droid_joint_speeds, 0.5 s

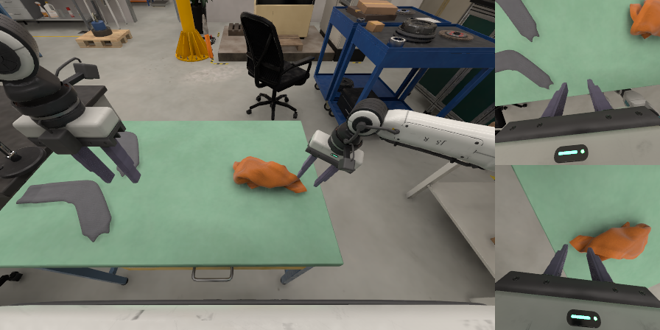R joints 76 51 -89 103 -98 72 79, 475 -199 221, 9 18 -98, 44 88 20, 48. L joints 103 66 -93 120 99 -95 55, 380 286 368, 0 0 -100, 0 -100 0, 50. Torso joints 395. Base. Head 0 52. Camera 146 0 703, 62 0 -78, 0 -100 0

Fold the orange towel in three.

[-0.15, -0.05, -0.05, -0.11, -0.12, -0.16, -0.03, 0.62, 0.00, 0.00, 0.00, 0.00, 0.00, 0.00, 0.00, 0.61, 0.000, 0.000, 0.000, 0.000, 0.00, 0.00]
